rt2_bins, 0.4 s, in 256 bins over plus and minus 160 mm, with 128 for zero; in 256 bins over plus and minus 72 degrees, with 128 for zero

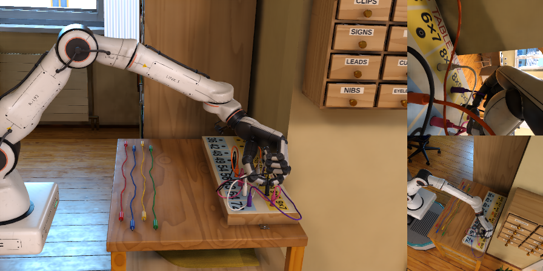R 792 -71 848, -1 -68 -73, 100 -2 0, 0, tips 23 52 155, 26 77 157, 9 62 103, -14 57 91, -30 56 82. Base. Camera 454 -1250 1438, 12 93 -35, 99 -11 5

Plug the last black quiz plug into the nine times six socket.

0 127 127 120 128 128 128 255 129 129 128 128 127 127 128 128 125 128 129 124 128 129 126 128 128 128
